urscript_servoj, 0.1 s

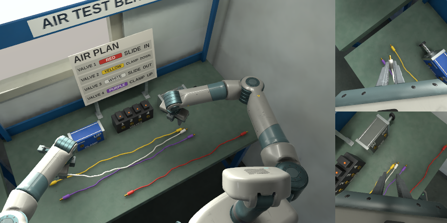R joints 83 29 -90 104 -108 99 -46, 617 -162 1017, 13 -23 -96, -87 -50 0, 34. L joints 99 55 -112 104 -104 80 -67, 616 419 1017, 12 24 -96, 88 -48 -1, 14. Torso joints 817. Base. Camera -8 328 2235, 47 -33 -82, -50 -86 5
servoj([1.4485, 0.5079, -1.5720, 1.8100, -1.8870, 1.7245, -0.7991]) # right
rq_move(187) # right
servoj([1.7195, 0.9667, -1.9551, 1.8205, -1.8133, 1.3990, -1.1762]) # left
rq_move(226) # left
set_torso([0.817])
set_base([0.000, 0.000, 0.0000])

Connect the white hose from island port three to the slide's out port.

servoj([1.4359, 0.5264, -1.5721, 1.8015, -1.8901, 1.7193, -0.7760]) # right
rq_move(255) # left
set_base([0.000, 0.000, -0.0003])
